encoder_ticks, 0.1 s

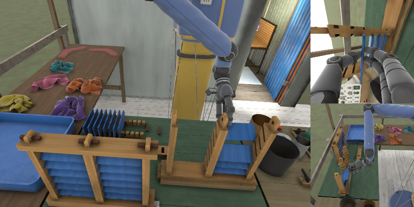R joints 96 16 -127 112 -55 -64 1, 819 -1 1072, 83 4 -56, -56 0 -83, 2, tips 0 -11 176, 15 13 178, -15 13 178. Torso joints 928. Base. Camera 1442 -305 1613, -81 -2 -59, -5 100 4
3136,2225,603,3326,1428,1325,2062,2,0,-11,176,15,13,178,-15,13,178,928,0,0,2048

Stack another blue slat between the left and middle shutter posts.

3123,2217,613,3304,1402,1326,2077,0,0,8,167,15,-3,171,-15,-4,170,928,0,0,2048
